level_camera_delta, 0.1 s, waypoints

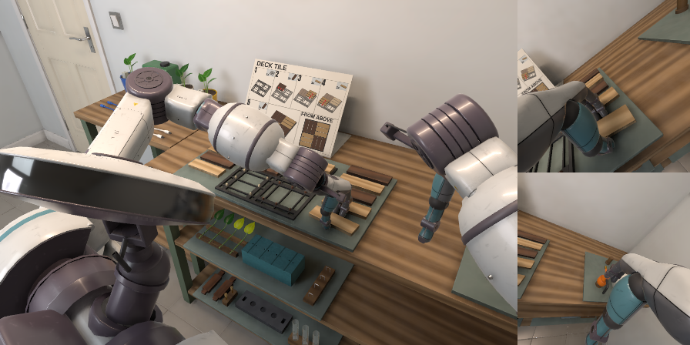R 326 476 503, 0 100 0, 86 0 51, 119, tips 21 -14 152, 30 130 154, 6 130 155. L 171 720 788, 0 100 1, -65 1 -76, 48, tips 20 -23 153, 30 -91 155, 6 -91 155. Base. Camera 753, -3 57 82, 100 6 0

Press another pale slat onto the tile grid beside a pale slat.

R501500500500499500500t500500500i500500500m500500500 L500502500499500500488t501490500i500503500m500504500 B500500500
